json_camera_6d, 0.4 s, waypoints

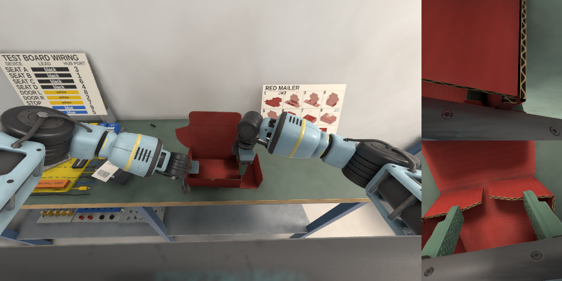R 124 99 622, -2 72 70, 0 70 -72, 72. L -100 127 677, 3 24 97, -100 -3 4, 10. Base. Head -1 45. Camera 588, 0 -71 -71
{"right": {"position": [0.124, 0.099, 0.622], "rotation": [1.000, 0.014, 0.009, -0.004, 0.696, -0.718], "gripper": 0.072}, "left": {"position": [-0.100, 0.127, 0.677], "rotation": [-0.037, 0.971, -0.234, -0.999, -0.029, 0.037], "gripper": 0.010}, "base": [0.000, 0.000, 0.000], "head": [-0.022, 0.784]}

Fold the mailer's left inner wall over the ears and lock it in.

{"right": {"position": [0.124, 0.099, 0.624], "rotation": [1.000, 0.015, 0.008, -0.005, 0.696, -0.718], "gripper": 0.072}, "left": {"position": [-0.100, 0.125, 0.680], "rotation": [-0.038, 0.978, -0.207, -0.999, -0.031, 0.039], "gripper": 0.009}, "base": [0.000, 0.000, 0.000], "head": [-0.024, 0.784]}
